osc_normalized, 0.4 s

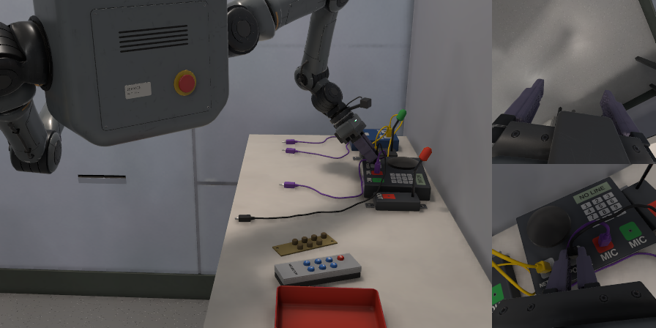R 43 -728 850, -57 -33 -75, -50 86 0, 15. L 532 -55 900, 0 0 -100, 0 -100 0, 94. Base. Camera -1034 486 1416, 76 -55 -35, -59 -81 -1

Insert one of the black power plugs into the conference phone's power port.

[0.004, -0.007, -0.058, 0.000, 0.000, 0.000, 0.83, 0.000, 0.000, 0.000, 0.000, 0.000, 0.000, -1.00, 0.000, 0.000, 0.000]
